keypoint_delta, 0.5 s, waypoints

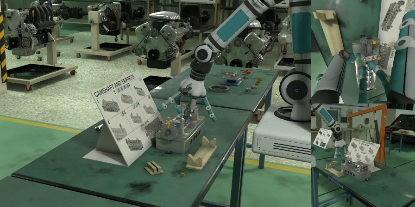R 125 508 1591, -25 96 12, -19 -17 97, 26, tips 0 -21 147, 113 -37 129, 12 17 147, -13 17 147, -111 -36 131. Base. Camera 674, 1 29 96, 100 -3 0

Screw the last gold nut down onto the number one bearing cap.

R487522419549506509478501465t500499500i500500500m501501500r500500500l498499498 B500500500
